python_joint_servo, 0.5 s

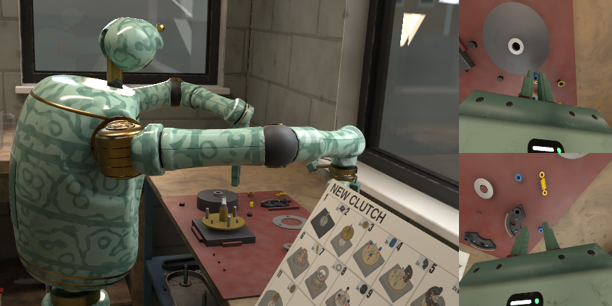R joints 108 22 -106 60 -108 99 -132, 634 -189 68, -1 0 -100, 68 74 0, 28. L joints 108 41 -99 109 125 -102 69, 481 171 77, 0 0 -100, 49 87 0, 10. Torso joints 258. Base. Camera -57 -1375 571, 31 92 -24, 95 -30 5
right.servo_j([1.879, 0.392, -1.842, 1.051, -1.883, 1.721, -2.297])
right.gripper.move(0.028)
left.servo_j([1.885, 0.714, -1.723, 1.896, 2.184, -1.777, 1.208])
left.gripper.move(0.010)
torso.move(0.258)
base.move(0.000, 0.000, 0.000)

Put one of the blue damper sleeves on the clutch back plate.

right.servo_j([1.830, 0.309, -1.852, 0.819, -1.868, 1.711, -2.401])
left.servo_j([1.948, 0.433, -1.746, 1.980, 2.205, -1.702, 1.524])
left.gripper.move(0.000)
